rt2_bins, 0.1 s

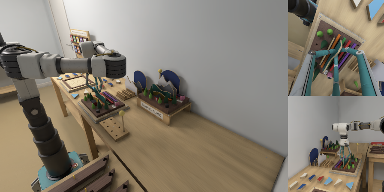R 374 -83 94, 3 -4 -100, 100 -3 4, 9, tips 0 -7 199, 11 7 199, -11 7 199. Base. Camera 31 -996 554, 56 67 -48, 76 -65 -2

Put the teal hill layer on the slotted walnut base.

0 129 127 127 126 127 128 255 128 128 128 128 128 128 128 128 128 128 128 128
